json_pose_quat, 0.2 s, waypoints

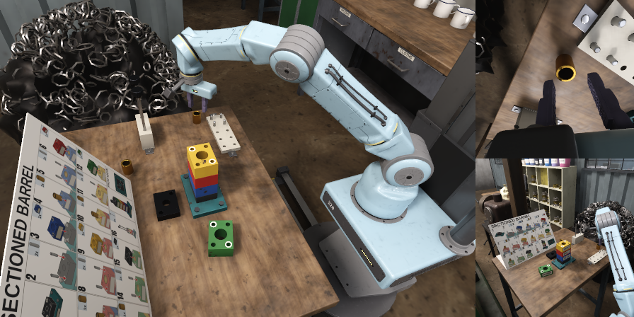R 515 -443 66, 0 0 -100, -70 72 0, 39. Base. Camera 702 363 667, -29 -64 -72, -93 35 7
{"arm": {"position": [0.515, -0.443, 0.066], "rotation": [0.001, -0.377, 0.926, 0.000], "gripper": 0.039}, "base": [0.000, 0.000, 0.000]}

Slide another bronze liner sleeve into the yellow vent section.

{"arm": {"position": [0.515, -0.445, 0.065], "rotation": [0.000, -0.376, 0.926, -0.001]}}
